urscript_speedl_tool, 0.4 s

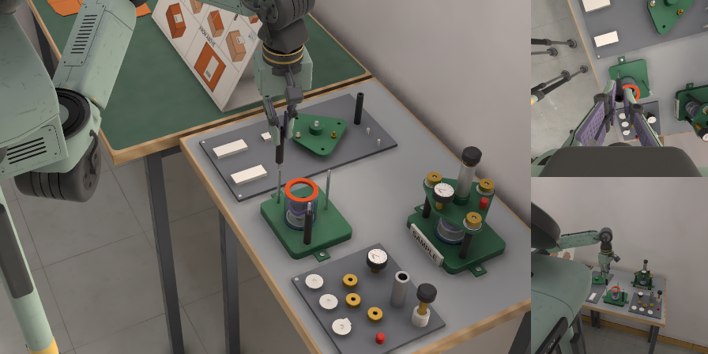R 33 816 968, 0 100 0, 97 0 22, 11. Base. Camera 1005, 1 69 72, 100 -1 0

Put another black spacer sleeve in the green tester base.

speedl(in_tool([-0.001, -0.002, 0.038, -0.01, 0.00, 0.00]), a=5)
rq_move(237)
set_base([0.000, 0.000, 0.000])
